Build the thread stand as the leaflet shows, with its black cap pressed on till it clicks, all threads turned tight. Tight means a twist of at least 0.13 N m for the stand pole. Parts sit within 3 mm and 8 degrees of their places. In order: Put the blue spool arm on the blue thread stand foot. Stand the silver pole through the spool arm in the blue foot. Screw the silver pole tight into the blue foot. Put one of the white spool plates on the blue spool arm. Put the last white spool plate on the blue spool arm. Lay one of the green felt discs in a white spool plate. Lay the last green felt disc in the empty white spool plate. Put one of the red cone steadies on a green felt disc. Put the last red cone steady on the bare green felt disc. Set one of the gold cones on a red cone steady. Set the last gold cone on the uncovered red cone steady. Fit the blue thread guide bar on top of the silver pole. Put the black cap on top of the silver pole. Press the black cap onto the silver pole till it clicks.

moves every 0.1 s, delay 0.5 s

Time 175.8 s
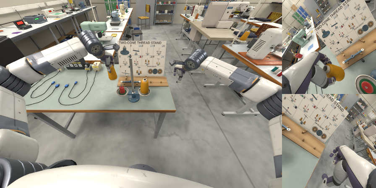C548 R563603381500600500502500600042t515508617i515586618m506544574r491541566l478539559e613559290 L455583383500600500498500400040t515482624i523427625m506427625r490458556l478459551e388549309

L508503489500500499500
L504502495
L502501498
hold
hold
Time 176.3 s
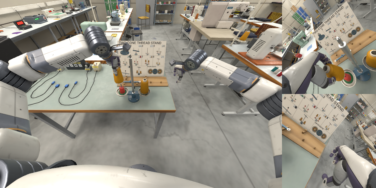C548 R563603381500600500501500600042t515508617i515586618m506544574r491541566l478539559e613559290 L467579369500600500498500400040t515482624i523427625m506427625r490458556l478458551e390547311

hold
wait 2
L500501501499500501500
L500503502499500502500
L500507501
L500513500
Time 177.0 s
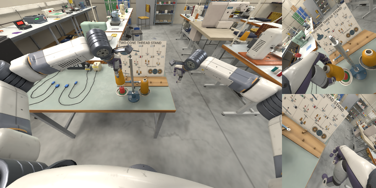C548 R563603381500600500501500600042t515508617i515586618m506544574r491541566l478539559e613559290 L468580367500600500498500400040t515482624i523427625m506427625r490458556l478458551e391548312

L499522500
L499528500e498509497
L500530500e498509498
L500527500e500510499
L500522500e499507499
L500517499t500489499i499506500m500505499r500499500e501506500
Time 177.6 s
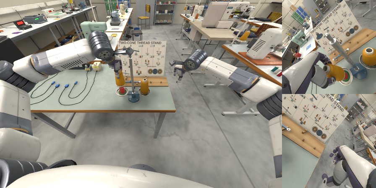C548 R563603381500600500501500600042t515508617i515586618m506544574r491541566l478539559e613559290 L468584367499600499498499400040t515482624i523427625m506427625r490458556l478458551e391550312

L500510500t500496500i500502500m500502500
L501504500t500501500i500499500m500499500r500501500
L500502500t500503500i500497500m500497500r500501500
Lt500505500i500495500m500495500
Lt500507500i500491500m500490500r500501504l500500503
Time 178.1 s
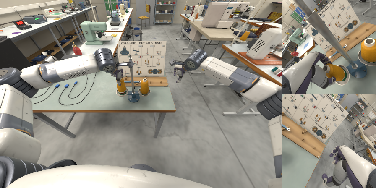C548 R563602381500600500501500600042t515508617i515586618m506544574r491541566l478539559e613559290 L468598367499600499498499400040t515482624i523427625m506427625r490458556l478458551e390554311

Lt500505500i500494500m500493500l500501503
Lr500501507l501502506
L500498500i500499500
L500493500r500500504l500500503
L500486500l500500502
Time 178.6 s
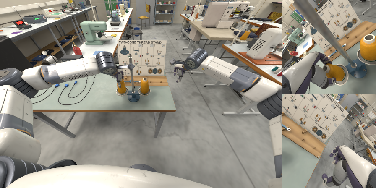C548 R563602381500600500501500600042t515508617i515586618m506544574r491541566l478539559e613558290 L468599367499600499498499400049t515486625i523422625m506422626r490458557l478459551e390554311

L500475500t500499500r500500502
L501467504t500494500i500506500m500506500l501501502
L506470519498500500500t500488500i500511500m500512500
L511479535496499500500t500498500i500501500m500501500e524487518
L513493547494499500500t501493499i500503500m500503499r500500498l500500498
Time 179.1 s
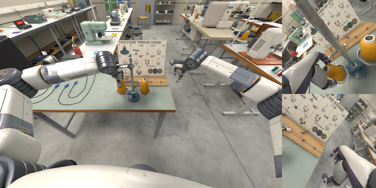C548 R563602381500600500501500600042t515508617i515586618m506544574r491541566l478539559e613558290 L468598367499600499498499400059t515490625i524417625m506416625r490460564l479460558e390554311

L512505550495500500500t500496500i500504500m500504500r499500500l500500499
L509519546496500499500t500496500i500505500m500505500
L506529541497500499500i500502500m500501500r500500501l500500501
L505539534497500500500t500492499i500504499m500503499r500500499l500500499
L506545529498500500500t500497500i500502500m500502500r501500500l500500501e524517510
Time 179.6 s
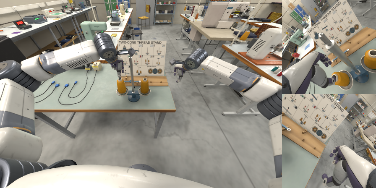C548 R563602381500600500502500600042t515508617i515586618m506544574r491541566l478539559e613558290 L470585375499600497499497400043t515483625i524424626m506424626r490460566l479461560e396549316

L507549524499500500500t500501500i501500500m500501500r500500501e521518507
L506548519i500499500r500500501l500500501
L506543514500500500500i500499500
L505535511
L503524507500499500500
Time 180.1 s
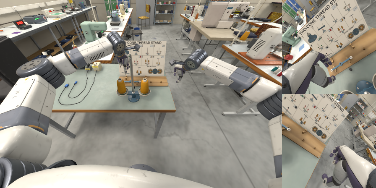C548 R563603381500600500502500600042t515508617i515586618m506544574r491541566l478539559e613558290 L476598398499599487499487401032t515475624i524429625m506428625r490460565l479461559e415555325

L502514503
L501506501500500500500
L500503501
hold
hold
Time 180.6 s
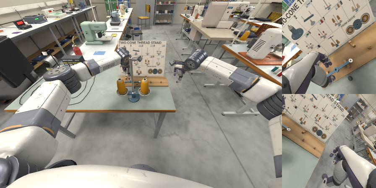C548 R563603381500600500502500600042t515508617i515586618m506544574r491541566l478539559e613559290 L479619407499599485499485401035t515478624i524428625m506428625r490460566l478461560e424563327

hold
L500507499
L501514499
L501518499
L500516500t500495500i500505500m500504500
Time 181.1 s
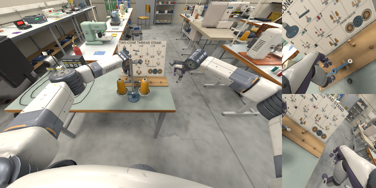C548 R563603381500600500501500600042t515508617i515586618m506544574r491541566l478539559e613559290 L479622407499599485499485401035t515478624i524428625m506428625r490460566l478461560e425564327

L500511500
L500507500t500495500i500505500m500505500
Lt500496500i500505500m500505500
Lt500496500i500505500m500505500
Lt500496500i500505500m500505500
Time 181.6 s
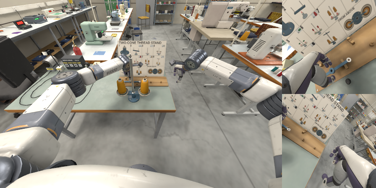C548 R563603381500600500501500600042t515508617i515586618m506544574r491541566l478539559e613559290 L479628407499599485499485401033t515477624i524429625m506429625r490460566l478461560e425567327

Lt500496500i500505500m500505500
Lt500500499i500501500m500501500
Lt500494498i499502499m500501499r500500499l501500499
Lt501488497i499504498m500504498r500500497l501500497
Lt501485496i499506498m500506497
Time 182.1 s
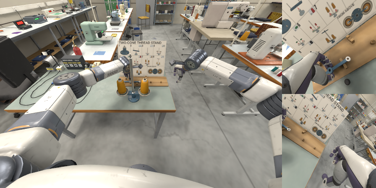C548 R563603381500600500501500600042t515508617i515586618m506544574r491541566l478539559e613559290 L479630407499599485499485401019t515471624i524437625m506437625r490460566l478461560e426568327

L500499500t501487496i499507498r500500497l501500497
L500493500i499508498m499508497r500500497l501500497
L500485500r500500497
L500474499t501490497i499506498m500507497r500500497l500500498e496486502
L500465498t501492498i499504498m500505498r500500497l500500498e494480502
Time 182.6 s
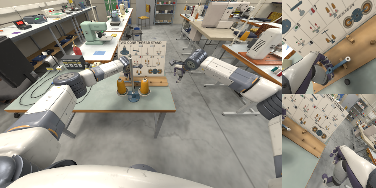C548 R563603381500600500501500600042t515508617i515586618m506544574r491541566l478539559e613559290 L480630407499599485499485401015t515468624i524439625m506438625r490460564l479461557e426568327

L501455496l500499498
L501450494r500499498
L502448491i499504499l500499499
L502447488
Re500499500 L503449485t501490497i499505499r499499499l500499499e493475498
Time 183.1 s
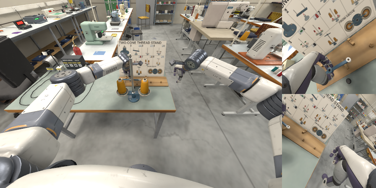C548 R563603381500600500501500600042t515508617i515586618m506544574r491541566l478539559e613559290 L480620407499599485499485401014t515469624i524440625m506438625r491460559l479461554e424563327

L504450483t501488497i498506499m500506498e493474497
L504450480t501487496i498507498l500499499e494475497
L505451479m500507497r500499499l500499499e495478496
L505453477e496478496
L506454475r500499499
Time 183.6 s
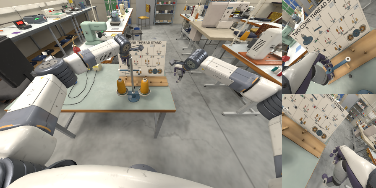C548 R563603381500600500501500600042t515508617i515586618m506544574r491541566l478539559e613559290 L481593401500599486499486401015t515469624i524439625m506438625r490459558l479460552e420551327

L506455473
L506458470
L505458469t500490497i499505498m500506497r500499500
L504461469t500488497i499506498
L506473470e496484494
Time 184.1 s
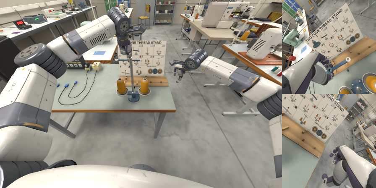C548 R563602381500600500501500600042t515508617i515586618m506544574r491541566l478539559e613558290 L483567390500599486499486401014t515468624i524440625m506438625r490458556l478458551e417539325

L508488471
L507497478m500507497
L505501487
L503501494
hold
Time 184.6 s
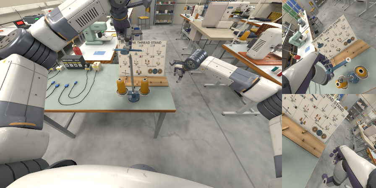C548 R563602381500600500501500600042t515508617i515586618m506544574r491541566l478539559e613558290 L485548374500599486499486401014t515468624i524440625m506438625r490457556l478458551e416529323

L501500499
hold
hold
hold
hold
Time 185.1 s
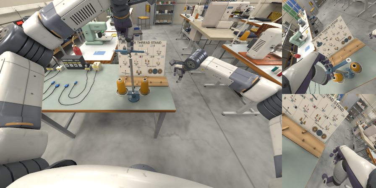C548 R563603381500600500501500600042t515508617i515586618m506544574r491541566l478539559e613558290 L488547367499599485499485401014t514468624i524440625m506438625r490457556l478458551e416528322

L500501500501499499500
L500502500501497499500t502487496
L500502500502496499500
L501502500502496499500
L500505500
L500509500500499500500
L500512500
L500513500
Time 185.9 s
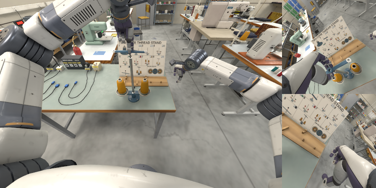C548 R563603381500600500501500600042t515508617i515586618m506544574r491541566l478539559e613558290 L488548367501599487502487401014t515468624i524439625m506438625r490457556l478458551e415529322

L500511500
L500509500
hold
hold
hold
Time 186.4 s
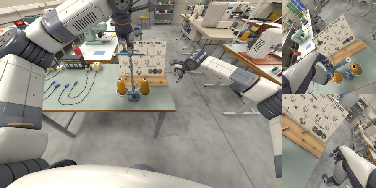C548 R563603381500600500501500600042t515508617i515586618m506544574r491541566l478539559e613558290 L488552367502599488505488401014t515468624i524439625m506438625r490457556l478458551e415531323

Lt501491497i499505498m500505498
Lt500497499i500502499m500502499
Lt500501500i500499500m500499500
Lt500503500i500496500m500497500
Lt500504500i500495500m500495500
Lt500508500i500490500m500491500r500502503l500502504
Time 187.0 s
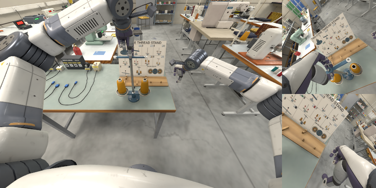C548 R563603381500600500501500600042t515508617i515586618m506544574r491541566l478539559e613558290 L488555367502599488505488401014t515468624i524439625m506438625r490457556l478458551e414532323

Lt500506500i500493500m500494500r500501503l500501503
Lr500502506l501502505
L500499500r500500504
L500493500r500500504l500500502
L500486501r500500502l500500502
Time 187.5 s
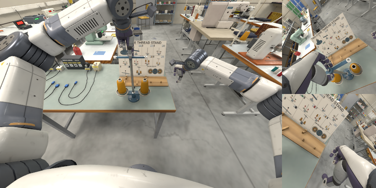C548 R563603381500600500501500600042t515508617i515586618m506544574r491541566l478539559e613558290 L488555367502599488505488401023t515473624i524435625m506434625r490457556l478458551e414533323

L498479502501503500500r500500502
L495477503502507500500t500497500i500503500m500503500r500501503l501501503
L490484506503512500500t501496500i499501500m500501500r500501502
L486494509504516500500t500498500i500502500m500502500e482503493
L485500511505518499500t500497500i500501500e479507492
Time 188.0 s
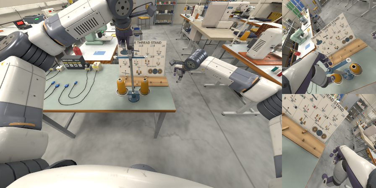C548 R563603381500600500501500600042t515508617i515586618m506544574r491541566l478539559e613558290 L488553367502599488505488401033t515478624i524429625m506429625r490459563l478460556e415531323

L486502510505519499500t500501500i500499500m500499500
L488502509505519499500t500496499i500501500m500501500r500500499l500499499
L489501510505518498500t500501500i500499500m500499500r499500500l500499500
L491500510505518498500t500496500i500502500m500502500r500500499
L491502509505518498500t501491498i499504499m500504499r500500497l500500498
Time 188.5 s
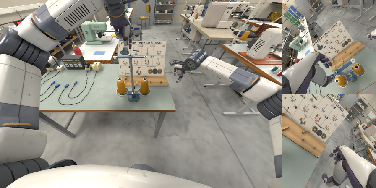C548 R563603381500600500501500600042t515508617i515586618m506544574r491541566l478539559e613559290 L484546370500600492489492401029t515474624i523431625m506431625r490460566l479461560e411530321

L493505509505519497500t501487497i499506499m500506498
L495509509505519497500t500505501i500499501m500499501r500500501l500500501
L497514509504518497500l500500502
L498520510504518496500
L499526510504519496500r500500501
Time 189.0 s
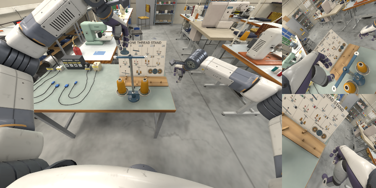C548 R563602381500600500501500600042t515508617i515586618m506544574r491541566l478539559e613558290 L478546376502600501453502412025t515471624i524432625m506432625r490460565l479461559e401537317

L501533511504519496500e495523498
L503539511503519496500e498522499
L505546512503518496500
L506551512502518496500
L507553511502517496500
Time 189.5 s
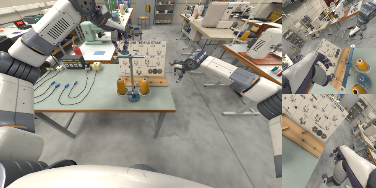C548 R563603381500600500501500600042t515508617i515586618m506544574r491541566l478539559e613558290 L476553381509599508427512433027t515474624i523432626m506432625r490460566l478461559e397547316

L507554510502516496500
L508555509502515497500
L508555508501514497500
L508555508501513497500e521523506
L508555508501512498500
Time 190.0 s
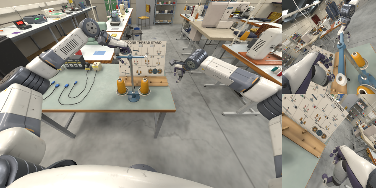C548 R563602381500600500501500600042t515508617i515586618m506544574r491541566l478539559e613558290 L479576387519598507410521462027t515474624i523432626m506432625r490460566l478461560e399561317

L508553508501512498500
L508547506500510498500
L507536505500508499500
L505523503501505499500
L503514501501503500500
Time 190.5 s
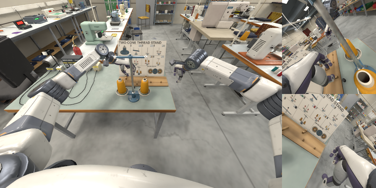C548 R563602381500600500502500600042t515508617i515586618m506544574r491541566l478539559e613558290 L483605391527596504405527486027t515474624i523432626m506432625r490460566l478461560e409575319

L500508501
L500503501500501500500
hold
hold
hold
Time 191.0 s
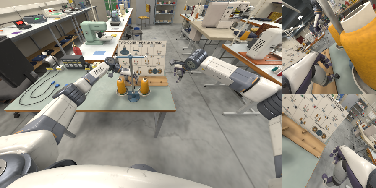C548 R563603381500600500501500600042t515508617i515586618m506544574r491541566l478539559e613558290 L487624394530595500405530500027t515474624i523432626m506432625r490460566l478461560e422581322

L499507500
L499513500
L499517500
L500515500t500495500i500506500m500505500
L500511500
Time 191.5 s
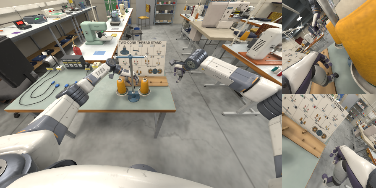C548 R563602381500600500501500600042t515508617i515586618m506544574r491541566l478539559e613558290 L487625394530595499405530502027t515474624i523432626m506432625r490460566l478461560e423581322

L500507500t500495500i500506500m500505500
Lt500496500i500506500m500505500
L500502500t500496500i500506500m500505500
Lt500496500i500507500m500505500
Lt500501500i500502499m500505500
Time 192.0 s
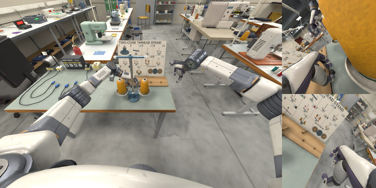C548 R563602381500600500502500600042t515508617i515586618m506544574r491541566l478539559e613558290 L487632394530595499405530502020t515471624i523436626m506436625r490460566l478461560e425584322

Lt500499500i500503499m500501500
Lt500494498i499505498m500502498
Lt501489497i499507498m500503498r500500497l501500498
Lt501487496i498508497m500505497
L500500500r500500497l501500497
